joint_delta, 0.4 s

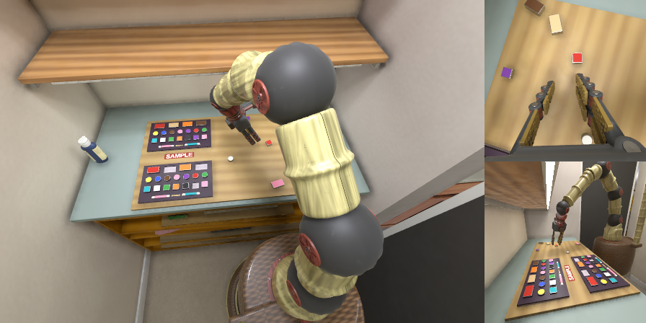R joints -8 13 29 93 -34 49 -65, 603 -32 73, 8 -42 -91, -99 -13 -3, 42. Torso joints 152. Camera 45 173 780, 52 -15 -84, -28 -96 0

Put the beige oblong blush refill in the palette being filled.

R589504508496418441444500
